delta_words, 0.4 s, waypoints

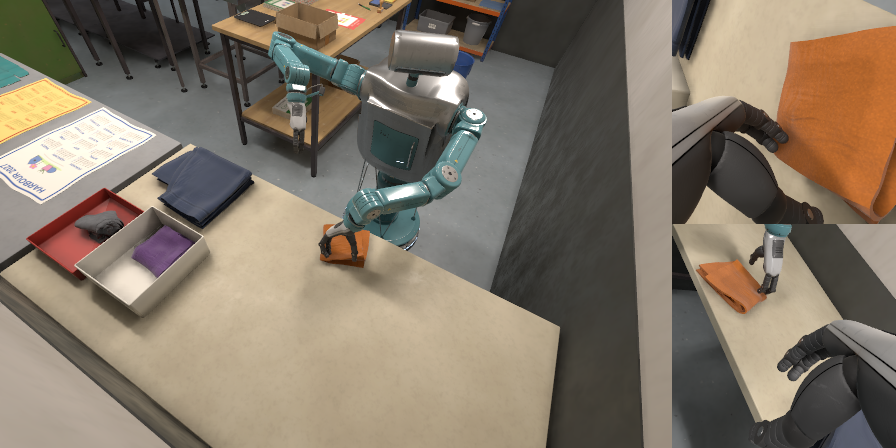R -76 713 911, 0 100 -3, -1 -3 -100, 60, tips 15 9 124, 21 85 125, 4 84 125. L 77 842 534, 15 90 -41, 87 -31 -38, 75, tips 15 -2 124, 21 -92 125, 4 -92 125. Base. Camera 1684, 6 79 61, 100 -7 0

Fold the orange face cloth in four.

R right 0t500500500i500500500m500500500 L left 9 down 1 near 15 tipnear 1 cw 1 tipleft 1 open 1t500500501i500500501m500500500 B500500500
